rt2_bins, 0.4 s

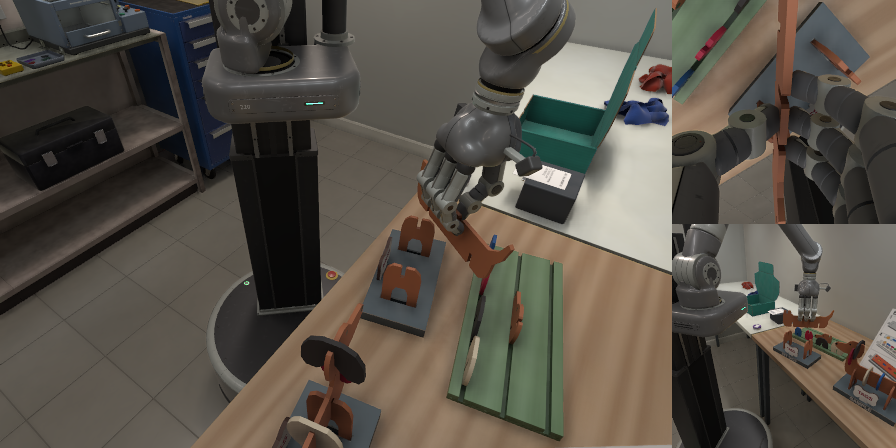R 397 294 1058, 2 -10 -99, 20 -97 11, 0, tips 0 -13 175, 30 10 177, 0 9 178, -30 9 178. Base. Camera 866 41 1465, -74 10 -66, 13 99 1

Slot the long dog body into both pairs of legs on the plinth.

0 119 111 128 127 128 70 254 128 128 128 128 128 128 128 128 128 128 128 128 128 128 128
